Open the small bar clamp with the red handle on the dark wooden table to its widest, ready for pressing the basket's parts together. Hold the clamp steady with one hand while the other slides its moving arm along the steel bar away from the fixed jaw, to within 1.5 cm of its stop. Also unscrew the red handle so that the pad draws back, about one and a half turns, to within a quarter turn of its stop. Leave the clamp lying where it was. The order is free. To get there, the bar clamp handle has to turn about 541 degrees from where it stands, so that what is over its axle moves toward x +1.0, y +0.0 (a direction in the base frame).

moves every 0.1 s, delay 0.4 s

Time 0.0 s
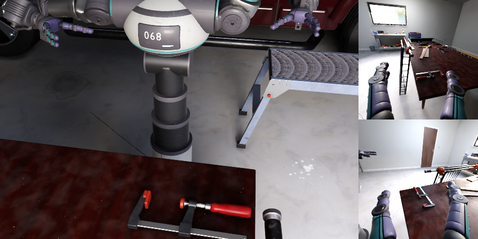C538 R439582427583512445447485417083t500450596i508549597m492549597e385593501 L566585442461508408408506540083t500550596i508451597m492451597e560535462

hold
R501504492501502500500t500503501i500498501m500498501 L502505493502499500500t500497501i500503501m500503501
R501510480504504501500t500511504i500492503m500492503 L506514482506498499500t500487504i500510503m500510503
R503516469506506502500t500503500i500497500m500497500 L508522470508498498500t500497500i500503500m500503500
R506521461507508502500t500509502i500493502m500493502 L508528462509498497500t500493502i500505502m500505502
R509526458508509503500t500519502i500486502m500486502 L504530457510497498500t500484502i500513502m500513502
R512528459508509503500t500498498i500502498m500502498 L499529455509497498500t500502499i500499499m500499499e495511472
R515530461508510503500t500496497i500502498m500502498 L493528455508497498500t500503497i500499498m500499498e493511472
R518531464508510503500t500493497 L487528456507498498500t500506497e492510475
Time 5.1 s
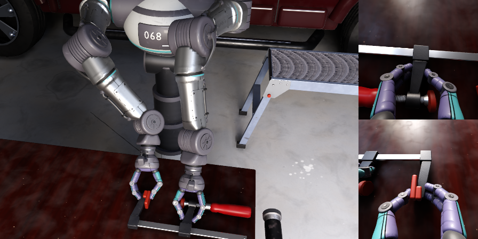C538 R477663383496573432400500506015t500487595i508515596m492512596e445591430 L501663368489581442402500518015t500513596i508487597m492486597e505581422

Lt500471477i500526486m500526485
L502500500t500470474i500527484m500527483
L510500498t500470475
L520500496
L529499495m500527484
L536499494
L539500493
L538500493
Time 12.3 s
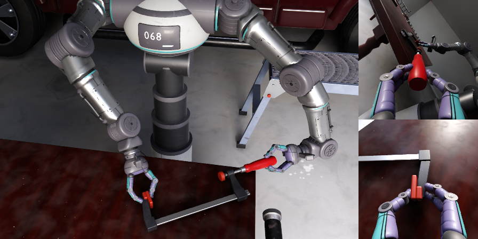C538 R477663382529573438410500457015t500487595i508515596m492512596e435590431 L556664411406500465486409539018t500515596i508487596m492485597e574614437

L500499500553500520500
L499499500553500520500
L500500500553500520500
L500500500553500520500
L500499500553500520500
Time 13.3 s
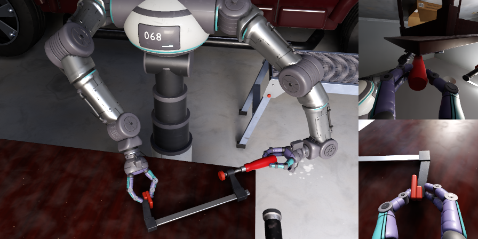C538 R477663382529573438410500457015t500487595i508515596m492512596e435590431 L556664411407500464536509407018t500515596i508487596m492485597e574614436

Lt500501500i500499500m500499500
L500500500t500503500i500497500m500497500
Lt500506500i500493500m500495500
Li500492500m500495500
Lt500503500i500495500
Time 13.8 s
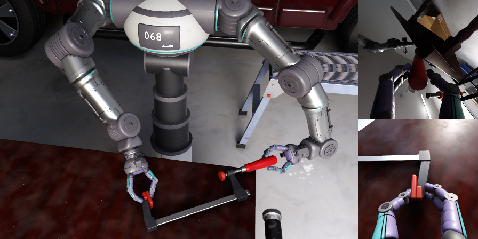C538 R477663382529573438410500457015t500487595i508515596m492512596e435590431 L556664411407499464527565429022t500517596i508485597m492484597e573614436

L500500501496500498500i500498500
L500500501478500491500e505499505
L500499500459500484500
L500499500450500481500
L500500500448500480500
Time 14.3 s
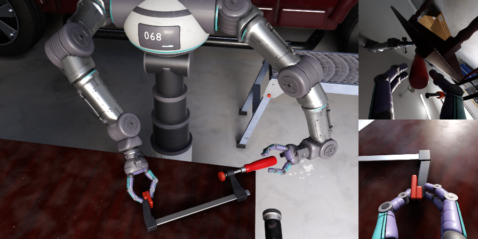C538 R477663382529573438410500457015t500487595i508515596m492512596e435590431 L556664411407499464527564428033t500523596i508478597m492479597e573614436

L500500500447500480500
L500500500447500480500
L500500500447500480500
L500499500447500480500
L500500500448500480500
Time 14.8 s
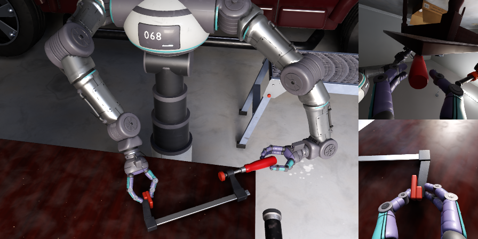C538 R477663382529573438410500457015t500487595i508515596m492512596e435590431 L556664411407500464535485408033t500523596i508478597m492478597e575614438

L500500500448499480500
L500500501447499480500
L500499501447500480500
L500499500447500480500
L500500500447500480500
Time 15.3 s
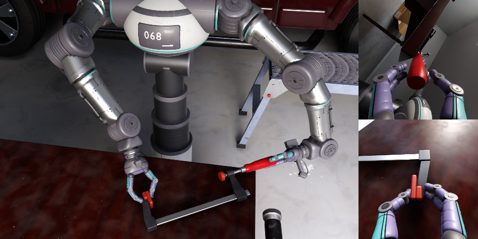C538 R477663382529573438410500457015t500487595i508515596m492512596e435590431 L556664410406500465513407466033t500523596i508478597m492478597e576614439

L500500500447500480500
L500500500448500480500
L500500500448500480500
L500500500447500480500
L500499500447500480500
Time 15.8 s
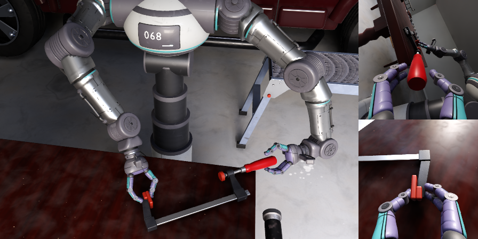C538 R477663382529573438410500457015t500487595i508515596m492512596e435590431 L556664411406499465478422559033t500523596i508478597m492478597e577614441

L500499500447500480500t500498500i500502500m500502500
L500500500447500480500t500497500m500503500
L499500501451499481500t500489497i500508498m500509498
L499500501469500488500t500498500i500501500m500502500
L500499500t500501500m500499500
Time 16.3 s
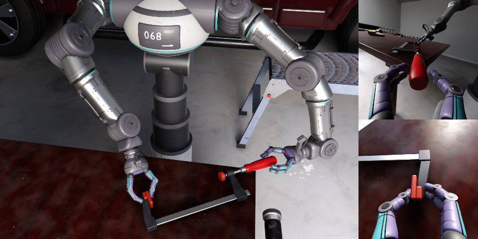C538 R477663382529573438410500457015t500487595i508515596m492512596e435590431 L556664410406499465465515592033t500523596i508478597m492478597e579614442

L500499499498500500500t500504501
Lt500500501i500501501m500501501
L500500500500500500500t500496500i500505500m500505500
hold
Lt500495500i500505500m500506500
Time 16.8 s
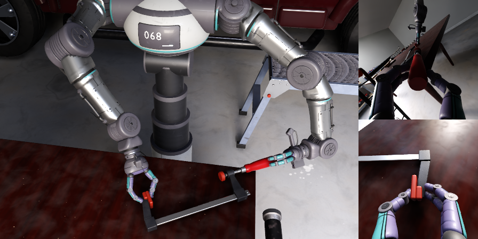C538 R477663382529573438410500457015t500487595i508515596m492512596e435590431 L556664411406500465474569568026t500519596i508481596m492482597e579614443

Lt500496499i500502499m500503499
Lt500488496i500508498m500509497
Lt500481491i500514495m500515494
Lt500479490i500515494m500517493
L500499500504500501500t500478490i500516494m500518493
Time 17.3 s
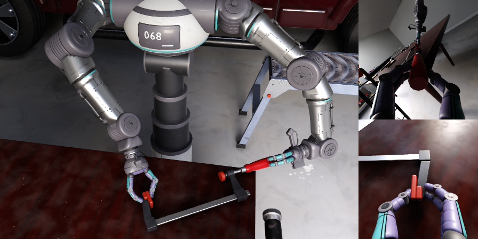C538 R477663382529573438410500457015t500487595i508515596m492512596e435590431 L556664411406499465474569568020t500517596i508485596m492485597e579614443

L500499501522500508500t500479490i500515494
L500500501541500516500
L500500500550500519500
L500500500552500520500
L500500500553500520500
L500500500553500520500
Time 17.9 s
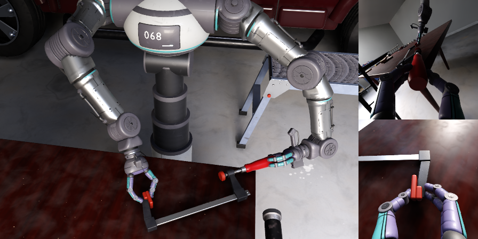C538 R477663382529573438410500457015t500487595i508515596m492512596e435590431 L556664411407499464467541585018t500515595i508487596m492486597e579614442

L500499500553500520500
L500499501552500520500
L500500500552500520500
L500500500553500520500
L500500500553500520500
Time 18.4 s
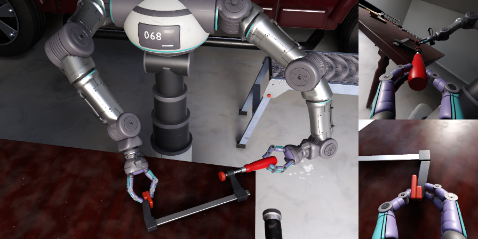C538 R477663382529573438410500457015t500487595i508515596m492512596e435590431 L556664411407500464471442576018t500515595i508487596m492486597e578614441

L500500500553500521500
L500499500553500521500
L500499500552500520500
L500500500552500520500
L499500500553500520500
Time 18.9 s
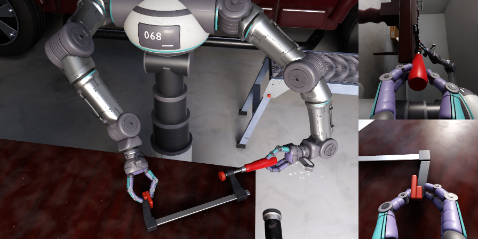C538 R477663382529573438410500457015t500487595i508515596m492512596e435590431 L556664411407499464504400492018t500515595i508487596m492486597e577614440

L499500501553501520500
L500499500553500520500
L500499500553500520500
Rt500531477i500470481m500475486 L500500500552500520500t500484494i500512496m500514495
L500500500552500520500t500494498i500504499m500505499
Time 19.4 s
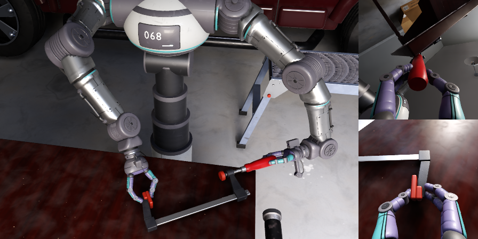C538 R477663382529573438410500457015t500487595i508515596m492512596e435590431 L556664411407499464533458415018t500515595i508487596m492486597e576614439

L500499500549500519500t500501500i500499500m500499500
L500499500531500512500
L499500500512500505500i500499500m500499500
Lt500500499m500499500
Lt500502500i500497500m500497500
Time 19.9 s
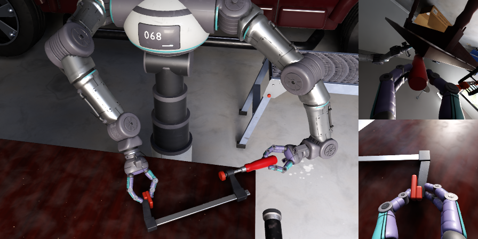C538 R477663382529573438410500457015t500487595i508515596m492512596e435590431 L556664411407500464530555422020t500517596i508486597m492485597e575614438

Lt500506500i500494500m500494500
Li500494500
Lt500503500i500496500
L504500502t500501500i500498500
L513499505t500503500i500497500m500496500
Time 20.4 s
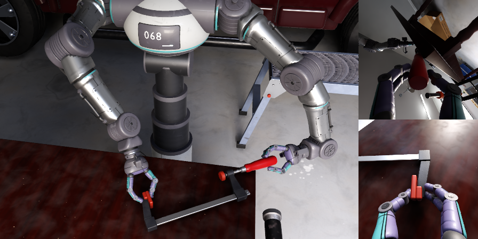C538 R477663382529573438410500457015t500487595i508514596m492512596e435590431 L556664411407499464527565429026t500519596i508482597m492482597e575614438

L520498508500500498500i500497500
L524496510501500496500t500505500i500494500m500494499
R500500501501502500500 L522492509503500492500
R501500501501507500500 L514486507505500488500m500497500e515465495
R501500501500511500500 L506481506505500486500e515452494
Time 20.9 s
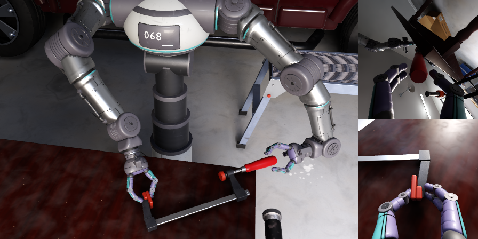C538 R477663382529573438410500457015t500487595i508514596m492512596e435590431 L560664412407500464528564429036t500524596i508477597m492476597e576615440

R500500501500513500500 L500479506505501486500e513452497
R500500501500514499500t500530477m500474485 L497479505505501488500e506454497
R500500501500515499500e504502500 L494475504505500487500e496452490
R501500501501517500500i500473483m500473484 L492470504506500485500e486447485
R500500501501518500500 L492469504505500486500e481452486
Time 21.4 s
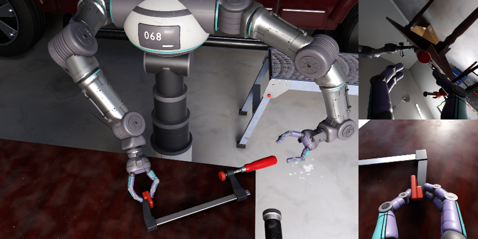C538 R477663382520573435405499470014t500488595i508513596m492513596e438589431 L567657416409523465541562433044t500528596i508472597m492472597e583597439

R501500501500518499500 L493474503504500488500
R501500500500518499500 L496483502502500493500
R501500500500518499500
R501500500500515500500 L500499500500500500500
R500500500500510500500
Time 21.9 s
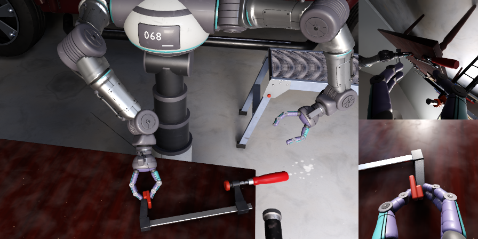C538 R477663383500573432400500500013t500488595i508512595m492513597e443591430 L564643419418547469556557439044t500528596i508472597m492472597e576572433

R499500501500505499500
R499500501500502499500
R500500500m500472483
hold
hold
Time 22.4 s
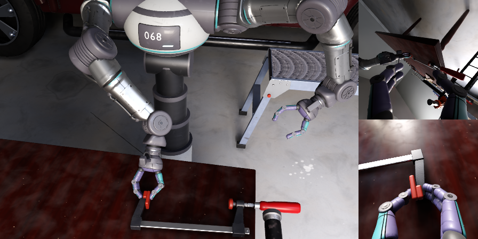C538 R477663383484573433403500522013t500488595i508512595m492513597e448593431 L563641419419549469557556440044t500528596i508472597m492472597e575570433

R500500500500503499500
R500500500500506499500
R500500500500506499500
R500500499500505500500t500527482i500477487m500475486
Rt500513495i500489496m500489496
R500500500500502499500t500499500i500499500m500500501
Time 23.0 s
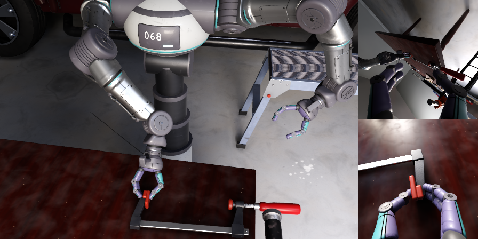C538 R477663383482573434403500525013t500488595i508512595m492513597e449594431 L563641419419549469557556440044t500528596i508472597m492472597e575570433

R499500500500501499500i500501500m500501500
Rt500499500
Ri500502500m500500499
Rt500499499i500503500m500502499
Rt500495500i500507501m500507500
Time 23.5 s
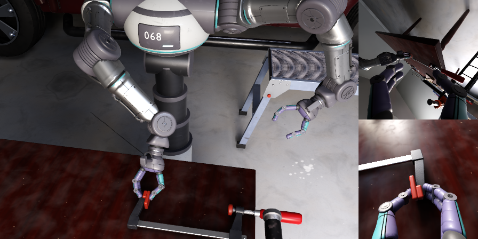C538 R477662383478573435405500531016t500486595i508512595m492515597e450594431 L563641419419549469557556440044t500528596i508472597m492472597e575570433

R500500500t500493500i500508501m500506500
Rt500493501i500505501
Rt500497501
hold
Rt500499500i500501500m500502500
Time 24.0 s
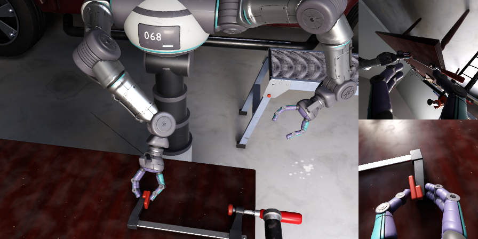C538 R477663383478573435405500531026t500481595i508519596m492519597e450595431 L563641419419549469557556440044t500528596i508472597m492472597e575570433

R501491503t500495500i500505500m500505500
R502479507t500493500i500507500m500507500
R504466512
R506456517
R506455518
R505461516
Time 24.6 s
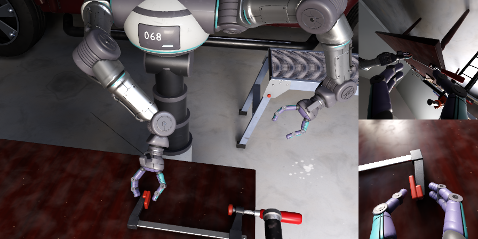C538 R477660384478573435405500531036t500476596i508523597m492523597e449591431 L563641419419549469557556440044t500528596i508472597m492472597e575570433

R503475510
R501490504
hold
hold
hold
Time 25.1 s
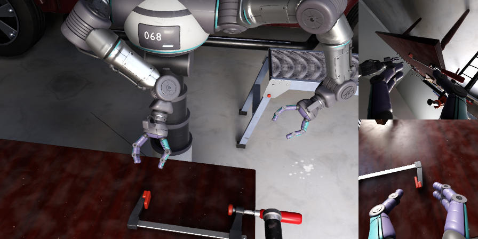C538 R480639392479573435405500531045t500471596i508528597m492528597e446575432 L563641419419549469557556440044t500528596i508472597m492472597e575570433

hold
hold
hold
hold
hold
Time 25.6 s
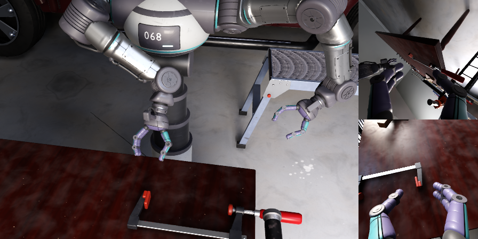C538 R480638392479573435405500531045t500471596i508528597m492528597e446574432 L563641419419549469557556440044t500528596i508472597m492472597e575570433

hold
hold
hold
hold
hold
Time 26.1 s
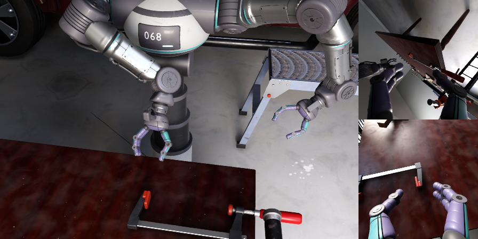C538 R480638392479573435405500531045t500471596i508528597m492528597e446574432 L563641419419549469557556440044t500528596i508472597m492472597e575570433

done
